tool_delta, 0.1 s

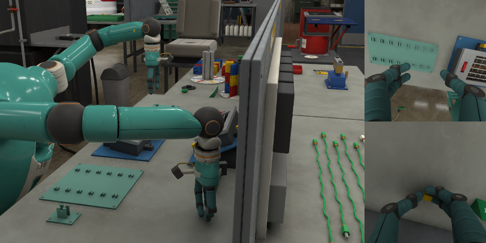R 61 537 889, 1 100 3, -19 -3 98, 7, tips 0 -12 143, 12 7 143, -12 17 147. L -116 411 1622, 0 100 0, -10 0 -99, 60, tips 0 39 145, 12 -38 147, -12 -38 147. Base. Camera 554, 0 32 95, 100 0 0

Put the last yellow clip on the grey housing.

R500503486500500499493t500511495i500498499m500484494 L500500500500500500501t500500500i500500500m500500500
